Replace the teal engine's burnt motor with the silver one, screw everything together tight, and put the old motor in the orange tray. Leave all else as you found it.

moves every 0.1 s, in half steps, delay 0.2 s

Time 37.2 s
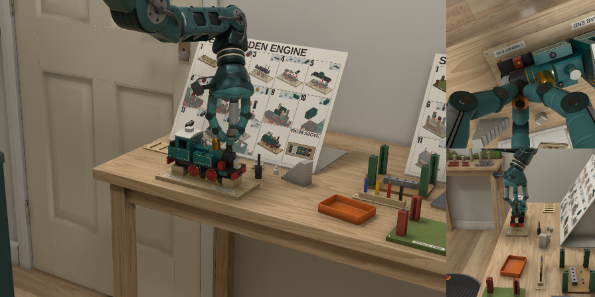C519 R501625633498600500468499595007t500487653i510506652m490506652e454555598

R502500500501396496500i482487487m518487487
R502500500501396496500i482486487m517487487
R502500500502396498500i482486487m517487487
R502500500502398498500i482486487m517487487
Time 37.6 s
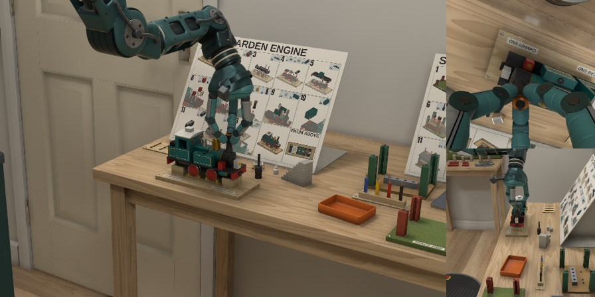C519 R501625633499600500413499550007t500488653i510506652m490506652e445564589

R502500500502398498500t500518490i482486487m517487488
R500500498503398496500i482486487m517487488
R500500500503404496500i482486487m517487488
R502498500503438496500i482486487m517487487
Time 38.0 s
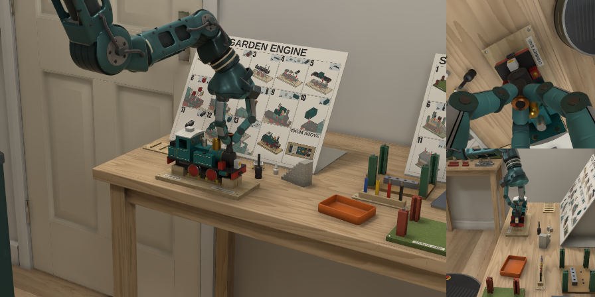C519 R501625633499600499402499480007t500488653i510506652m490506652e440568580

R502498500502474498500i482486487m517487488
Ri482486487m517487488
Ri482486487m517487488
R502498500502500500500i482486487m517487488
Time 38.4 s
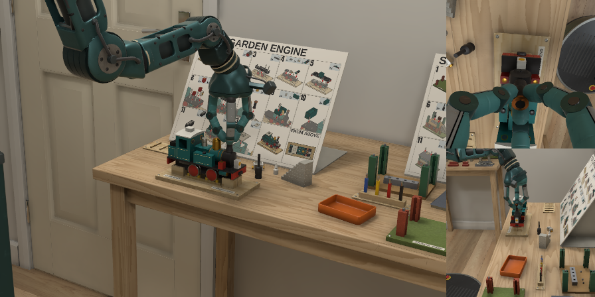C519 R501625633500600499416500446007t500488653i510506652m490506652e440569577

Ri482486487m517486488
Rt500509495i491492494m509493494
R502500500500502500500t500499500i499500500m501500500
R500500500500508500500i501500500m499500500
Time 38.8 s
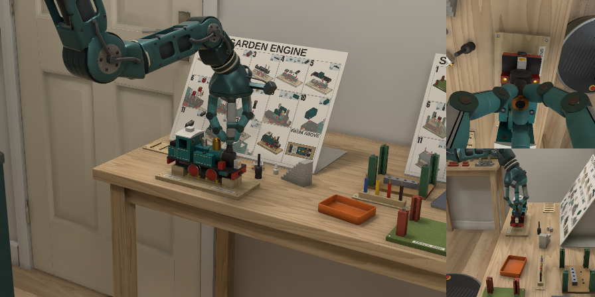C519 R501625633500600500416500446007t500487653i510506652m490506652e440569577

R500500500500516500500t500499500i501501500m499501500
R500500500500538500500t500499499i502501499m499501499
R500500500500570500500t500498499i502501499m498501499
R500500500500594500500t500497500i503502500m497501500
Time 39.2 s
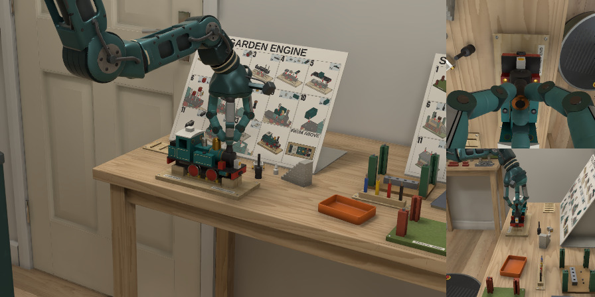C519 R501625633500600500409500457012t500485653i512507653m488507653e440569578

R500500500500602500500i502501500m498501500
R500500502500604500500
R500500502500604500500
R502500500498604502500
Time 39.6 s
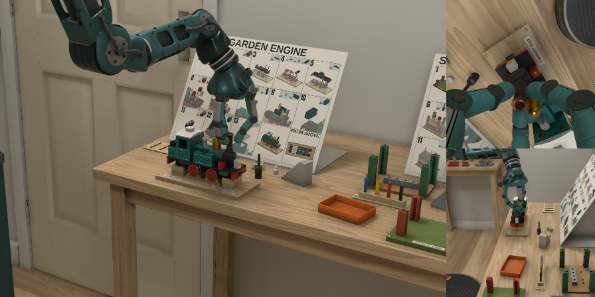C519 R501625633500600501403500525017t500483653i514508652m486508652e443566585

R502500500498602502500
R502498502500602500500
R500500502500602500500
R500500500500602502500
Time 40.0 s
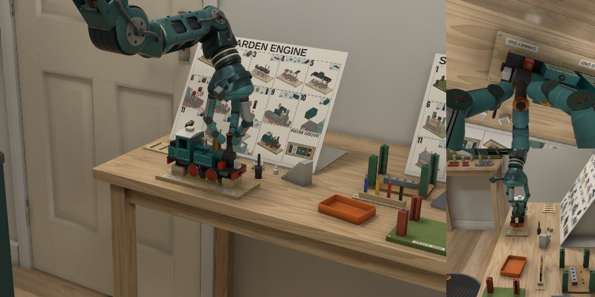C519 R501625633500600501444499583017t500482653i515508652m486508652e451558596

R500498500500602502500
R502498498500604502500
R502498500500604500500
R502498498500602500500
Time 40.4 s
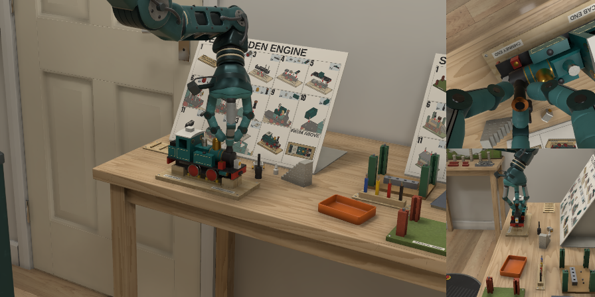C519 R501625633500600501514499599017t500482653i515508652m486508652e462547603

R500500498500602502500
R500500498500602502500
R502498500500604500500
R502500500500604500500
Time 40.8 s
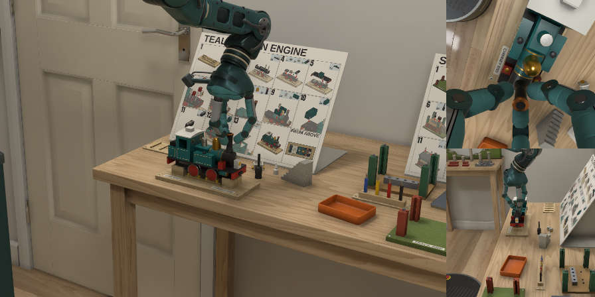C519 R501625633500600500576500565017t500482653i515508652m486508652e471539604

R500500498502602500500
R500500498502602500500
R498500498502602500500
R500500500502602500500
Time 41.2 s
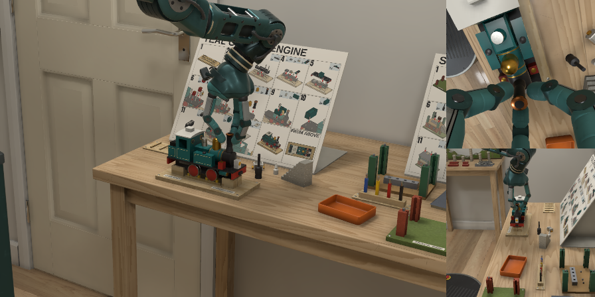C519 R502625633500600500600500497017t500482653i515508652m486508652e469548594

R498502500502602500500
R498502500500604500500
R498502498500604500500
R500500498500602500500
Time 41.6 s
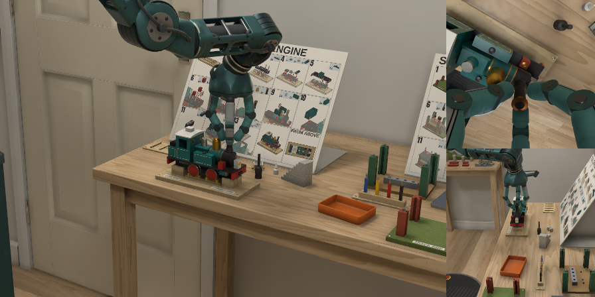C519 R502625633500600500573500431017t500482653i515508652m486508652e460559584

R498500498502602500500
R498500500500602500500
R498500500500602500500
R500500502500602500500
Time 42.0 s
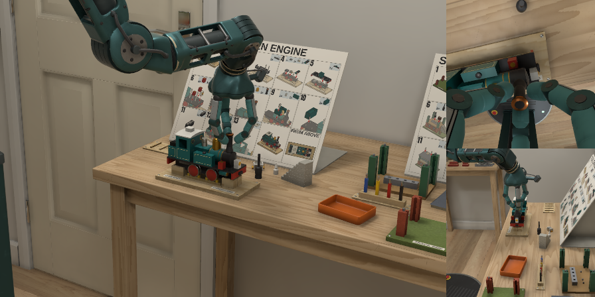C519 R501625633500600500508500400017t500482653i515508652m486508652e449566577

R498502500500602500500
R500500502500580498500
R500500502500542498500
hold
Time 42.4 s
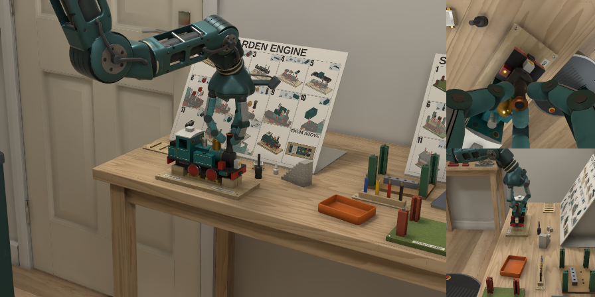C519 R502625633500600500444500417017t500482653i515508652m486508652e442569575

R498502500500502500500
hold
R500500500
Rt500506499i496498500m504498500
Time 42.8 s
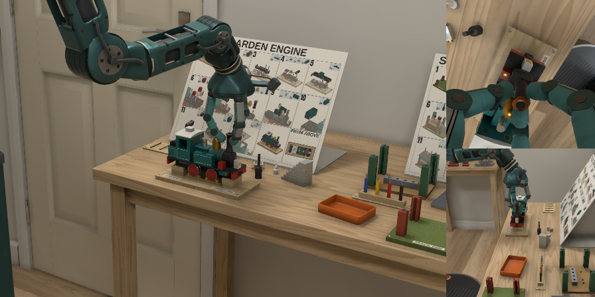C519 R501625633500600501439500420017t500482653i515508652m486508652e441569575

hold
Rt500506500
Rt500500501i496498500m501500500
Rt500502499i497498498m504498498
Rt500506496i492495495m509495495
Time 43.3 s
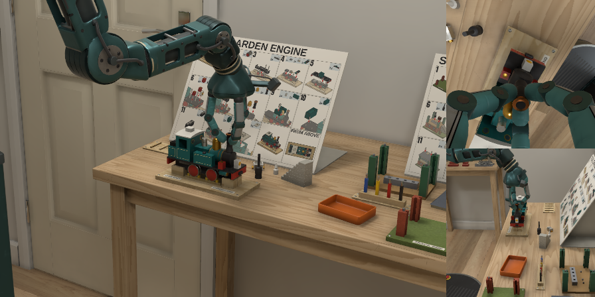C519 R502625633500600500440500420010t500487653i511507653m488507653e441569575

Rt500510495i489494493m513493493
Rt500507496i492495495m510494495
R500498500500490500500m509495495
R498498500500476500500
R498500500500450500500
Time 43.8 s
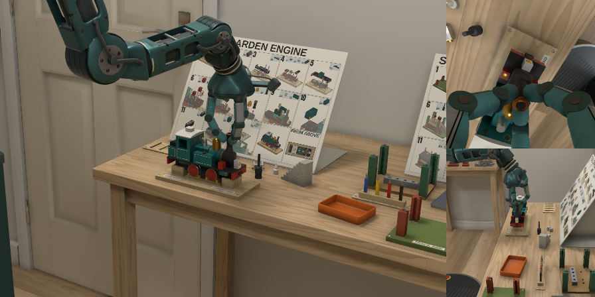C519 R502625633500600500441500419008t500488652i511506652m489506652e441569575

R498500500500424500500
R500498500500406500500
R500498500500398500500t500508496i490494494m510494494
R500498502500396500500t500509495i489493493m512493493
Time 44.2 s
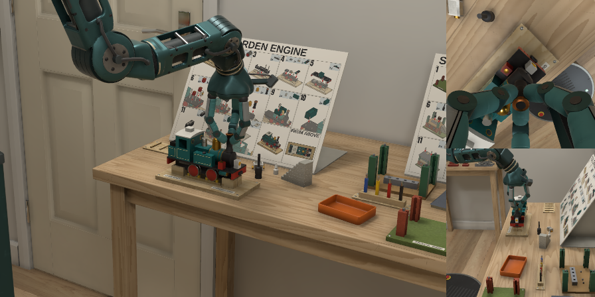C519 R501625633500600500485500401008t500488652i511506652m489506652e446568576

R500498502500398500500t500510495i488493493
R500498500500398500500
R498498500500398500500
R498498500500398502500
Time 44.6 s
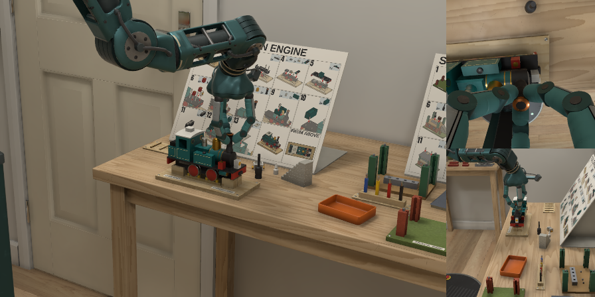C519 R501625633501600500555500417008t500488651i511506652m489506652e456562581

R500498500500398502500
R500498500500398500500
R498498500500398500500
R498498500498398500500
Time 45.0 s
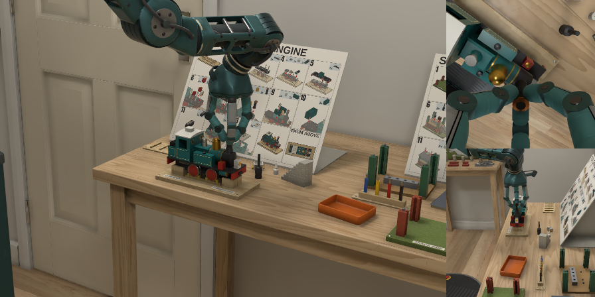C519 R501625633500600501597500474008t500488652i511506652m489506652e466553590

R500498500498398500500
R500498500500398500500
R500498500500400500500
R500498500500400500500
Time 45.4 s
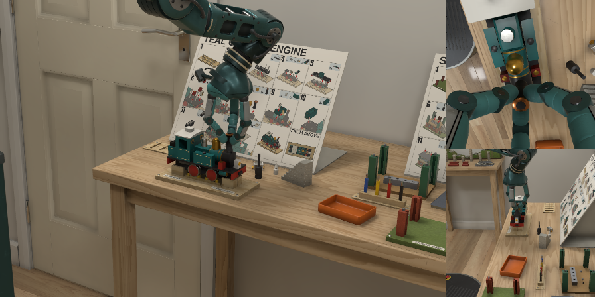C519 R501625633500600500589500545008t500488652i511506652m489506652e471542601

R500498500500398500500
R498498500498398500500
R498498500498398498500
R500500500500398498500
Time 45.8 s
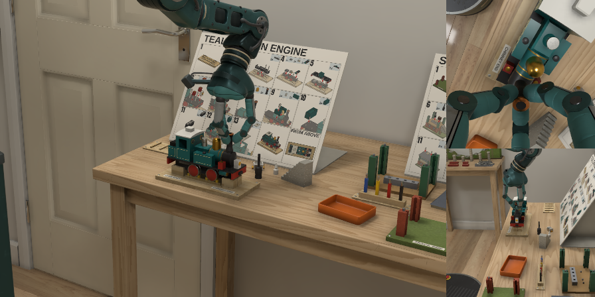C519 R501625633500600501538500592008t500488652i511506652m489506652e465543604

R500500500500398500500
R500498500500398500500
R500498500500398498500
R500500500500398498500
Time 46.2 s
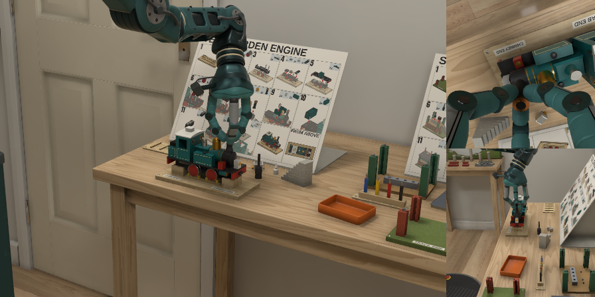C519 R501625633499600500468499595008t500488652i511506652m489506652e455554599

R498500500500398498500
R498498500500398500500
R498500500500398500500
R500500500500398500500
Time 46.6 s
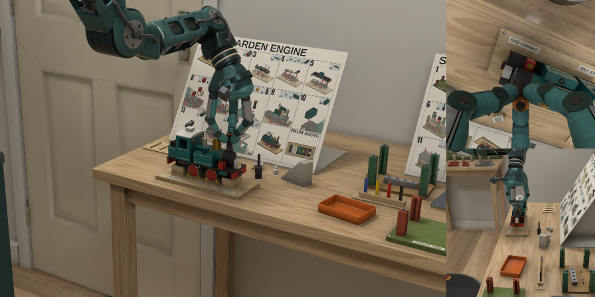C519 R501625633500600500413500549008t500488652i511506652m489506652e446563590

R498500500500398500500
R498500500502398500500
R498500500502398500500
R500498500502420498500
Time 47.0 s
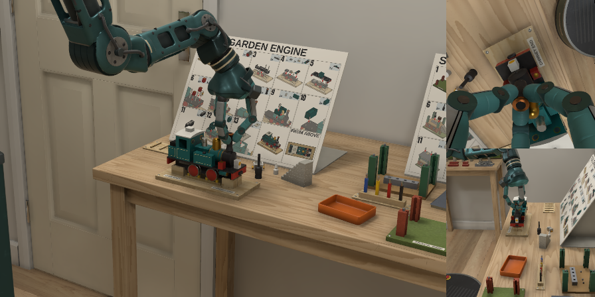C519 R501625633499600499402499479008t500488652i511506652m489506652e441568580

R500498500502458498500
hold
Rt500508496i491494495m510493494
Rt500506497i493495496m508494495
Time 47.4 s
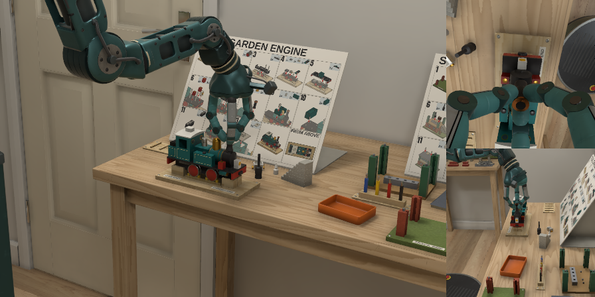C519 R502625633500600500416500445008t500488652i511506652m489506652e440569577

Ri493495496m508494495
Ri493495496m508494496
R498498500i493495496m508494496
hold
Ri493495496m508494495
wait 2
Rt500503499i496497498m504497498
R498498500500504500500t500501500i499500500m500500501
R498498500500512500500t500499500i501500500m499501500
R498500500500524500500t500498500i501501500m499501500
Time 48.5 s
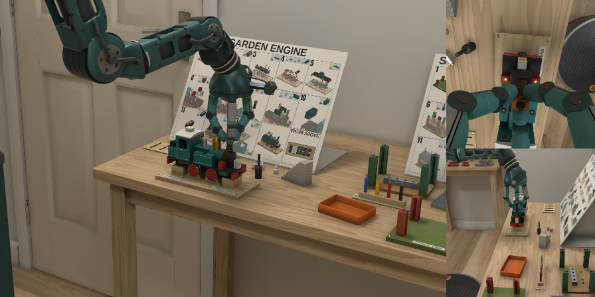C519 R501625633500600501416500446009t500487652i511507652m489507653e440569577

R498500500498554502500t500498499i502501499m498501499
R498500500498584502500t500498499i503501499m497501499
R500500500498600500500t500498499i502501500m498501500
R500500500500602498500
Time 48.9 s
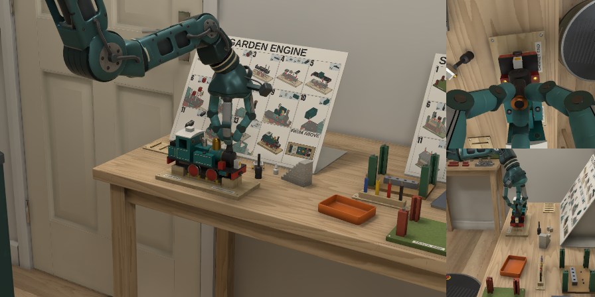C519 R501625633499600500402499479014t500484652i513508652m487508652e440568580

R502500502500604500500m499501500
R502500502500604500500i501501500m499501500
R502498502498602500500t500500501
R500498500498602500500t500499501
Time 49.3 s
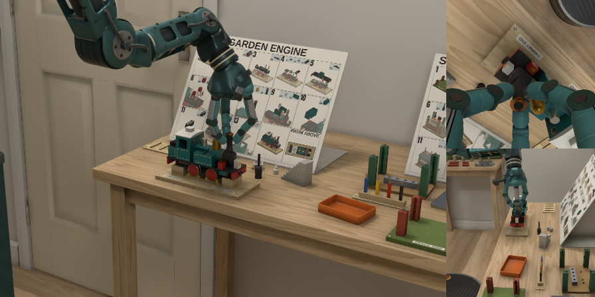C519 R501625633500600501413499550017t500483651i515508652m485509652e445563589

R500498500500604500500
R500500500500604502500
R502500500500602502500
R502498500500602502500i500500501
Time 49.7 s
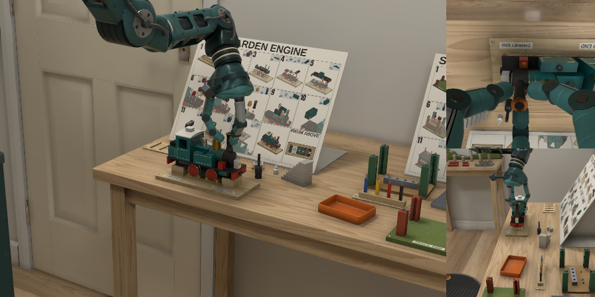C519 R501625633500600501469500595019t500482652i515509652m485509652e454554599

R500498500500602500500
R502498500500602500500
R502500498500602500500
R502500498500604500500
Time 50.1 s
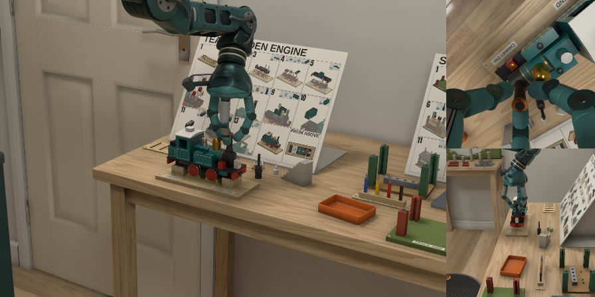C519 R501625633500600500540500592019t500482652i516509653m485509652e465544604

R500500498500604502500
R500498500500602502500
R500500498502602500500
R500502498502602500500
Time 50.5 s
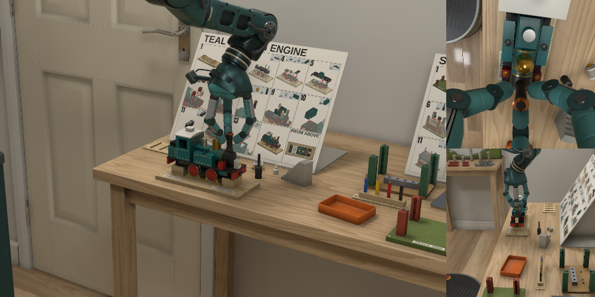C519 R501624633500600499591500542019t500482652i515509653m485509652e471541601

R500500498500604500500
R500500500500602500500
R498502500500602500500
R498502498502602500500
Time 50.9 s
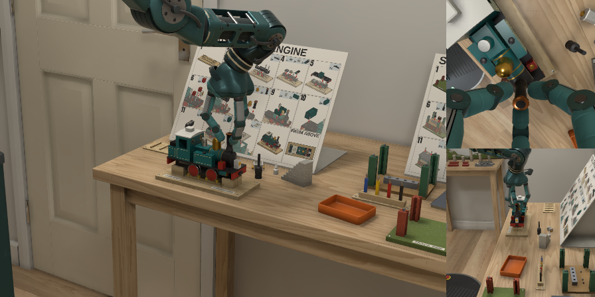C519 R501625633500600499596500471019t500482652i515509653m485509652e466552590

R498500498502602500500
R498500498500604500500
R500500500500604500500
R498500500500602498500
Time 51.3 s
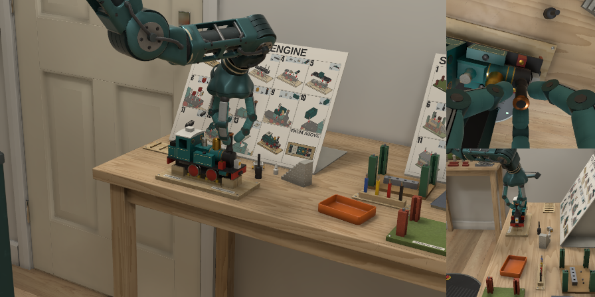C519 R501625633499600500552500414019t500482652i515509653m485509652e456562581

R498500500500602498500
R498500500500602500500
R500500502500602500500
R500500502500596498500
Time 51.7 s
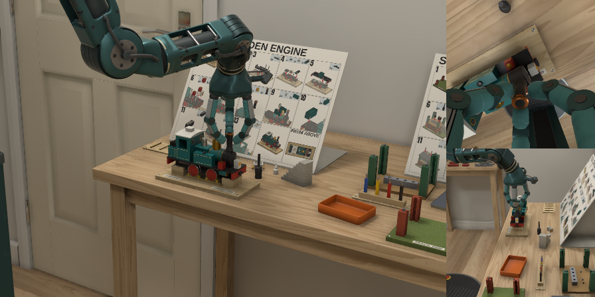C519 R501624633499600500481500402019t500482652i515509653m485509652e445568576

R500500502500562498500
hold
R500500500500504500500
hold
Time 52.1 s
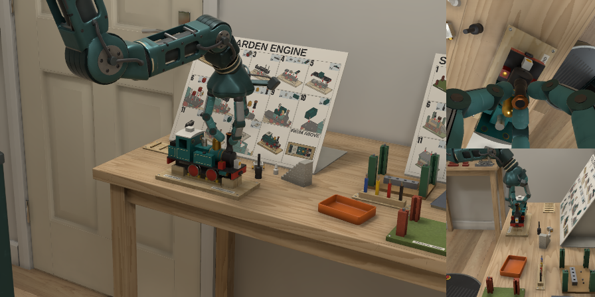C519 R501624633500600500440500420019t500482652i515509653m485509652e441569575

hold
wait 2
R498502500
hold
hold
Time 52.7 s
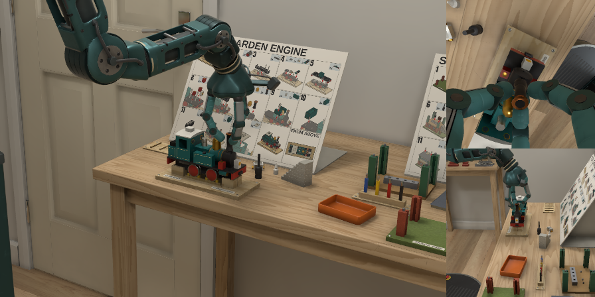C519 R501624633500600500440500420019t500482652i515509653m485509652e441569575

hold
Rt500505500i495497500m504498500
hold
Rt500505500i495497500
Rt500501500i495497499m504498500
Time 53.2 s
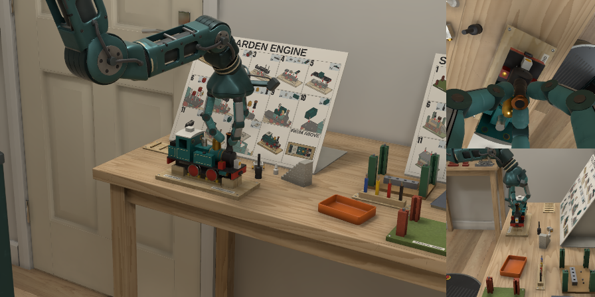C519 R501625633500600500440500420013t500485653i513507653m487508652e441569575

Ri499499499m504498500
Rt500500499m504498500
Rt500504498i495497497m503498498
Rt500509496i489494494m507496495
Rt500510496i487492493m508495494
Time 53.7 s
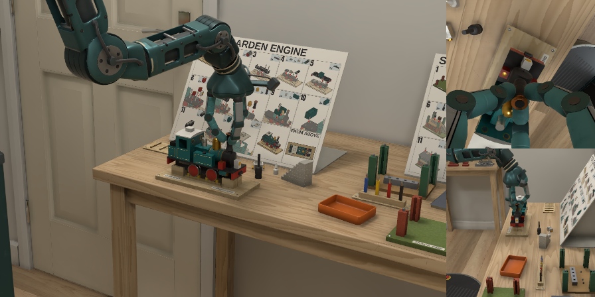C519 R501625633500600500440500420009t500486652i511507653m490506652e441569575

Ri488493494
R500500500500492500500i489493494
R500500500500476500500
R500500500498450500500i489493494
R500500502498422500500
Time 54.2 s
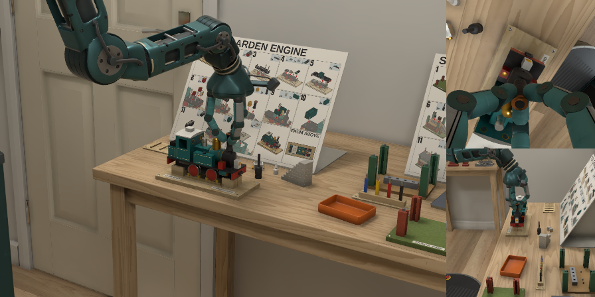C519 R501625633500600500446500416008t500486652i511506653m490506652e441569575

R500500502500404502500
R500500502502400502500t500509496i488492493m509495495
R500500502502398502500t500510495i486491492m511494494
R500500502500398500500t500511495i485490491m512493493
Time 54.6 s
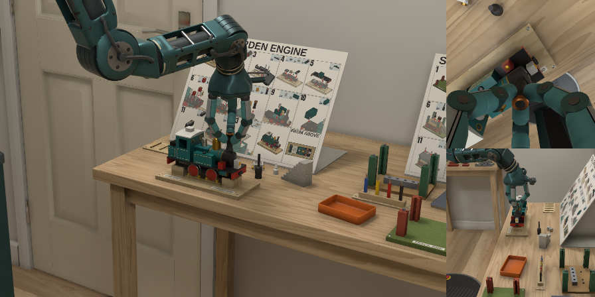C519 R501625633500600499504499400008t500487652i511506653m490506652e448567577

R500500502500398500500i485490491
R498500502500398500500
R498500502500398502500i485491491
R498500502500398502500
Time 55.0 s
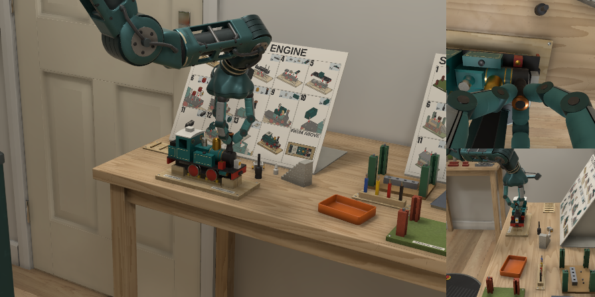C519 R501625633501600500569499428008t500487652i511506653m490506652e459560583

R498500502498398502500
R498500502498398500500
R496500501498396500500
R496500501498396500500
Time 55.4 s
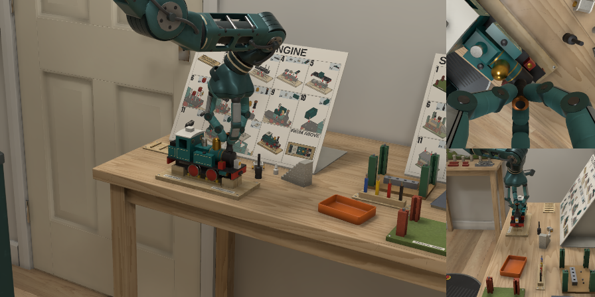C519 R502625633500600500600500491008t500487652i511506653m490506652e468549593

R496500499498398500500
R496500499498398500500
R496500499498396500500
R498500502498396498500
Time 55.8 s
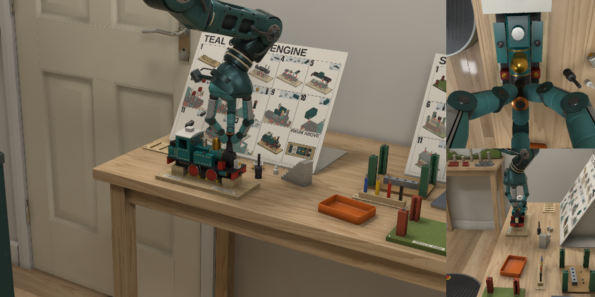C519 R501625633499600501581500559008t500487652i510506653m490506652e471540603

R498500502498396498500
R498500500498396498500
R498500500500396498500
R500502502500398498500
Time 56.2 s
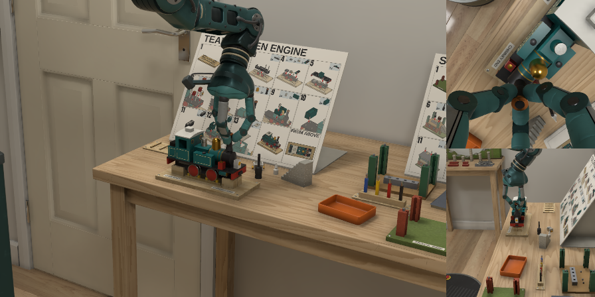C519 R501625633499600500521500598008t500487652i510506653m490506652e463545604

R500500502501398496500
R500500500501396496500
R500500500501396496500
R502500500501396496500
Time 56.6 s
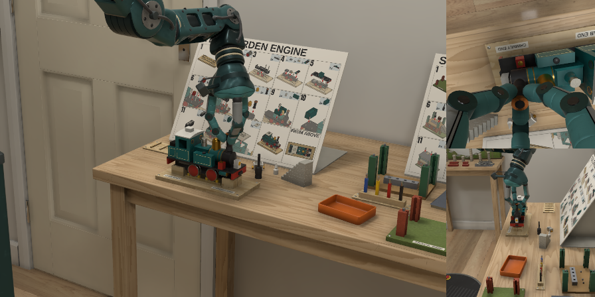C519 R501625633498600500451499587008t500487653i510506653m490506652e452557597

R502500500501396496500
R502500500500396498500
R502500500502396498500
R502500500502396498500
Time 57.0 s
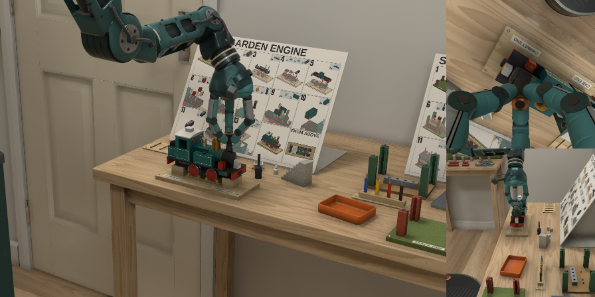C519 R501625633498600499406499533008t500487652i510506653m490506652e444564588

R500500500503398496500
R500500500503398496500
R502500500502418498500
R504500503502456498500
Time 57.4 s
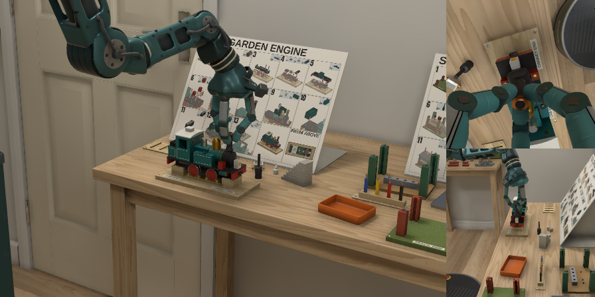C519 R501625633499600499407499462007t500487653i510506653m490506652e440569579

hold
R502500500502500498500t500508496i490493494m509496495
Ri490493494m509496495
Ri490493494m509496495
